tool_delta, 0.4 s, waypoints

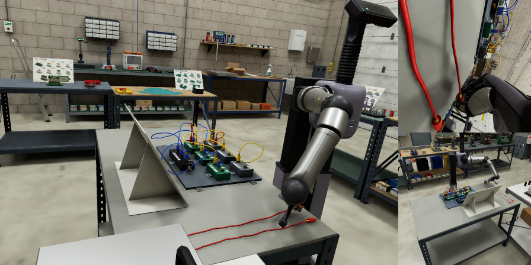R 364 472 803, 68 67 28, -38 0 92, 2, tips 13 29 104, 13 50 105, 5 37 59, -8 34 53. Base. Camera 503, 2 29 96, 100 -8 0

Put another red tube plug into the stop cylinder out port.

R415518426515499513498t501512496i502489496m500500496r500500498 B500500500
